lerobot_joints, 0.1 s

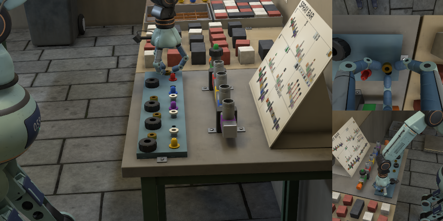R joints -29 39 97 -5 38 -26, 443 261 25, 0 0 -100, 51 86 0, 32, tips 0 -24 133, 21 12 132, -20 12 133. Torso joints 282. Base. Camera 447 -1407 647, -1 91 -41, 100 -1 -4
{"j1.pos": -29.2, "j2.pos": 38.7, "j3.pos": 96.8, "j4.pos": -5.4, "j5.pos": 38.2, "j6.pos": -26.1, "grip.pos": 22, "thumb_x.pos": 0.0, "thumb_y.pos": -24.1, "thumb_z.pos": 132.8, "index_x.pos": 20.6, "index_y.pos": 11.9, "index_z.pos": 132.4, "middle_x.pos": -20.3, "middle_y.pos": 11.5, "middle_z.pos": 132.6, "t1.pos": 282.2, "forward.pos": 0.0, "left.pos": 0.0, "turn_left.pos": 0.0}

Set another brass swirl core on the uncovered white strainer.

{"j1.pos": -29.1, "j2.pos": 39.8, "j3.pos": 96.9, "j4.pos": -5.5, "j5.pos": 36.7, "j6.pos": -25.7, "grip.pos": 22, "thumb_x.pos": 0.0, "thumb_y.pos": -24.3, "thumb_z.pos": 132.9, "index_x.pos": 20.9, "index_y.pos": 11.5, "index_z.pos": 132.7, "middle_x.pos": -20.5, "middle_y.pos": 11.7, "middle_z.pos": 132.7, "t1.pos": 282.2, "forward.pos": -0.2, "left.pos": -0.1, "turn_left.pos": 0.0}
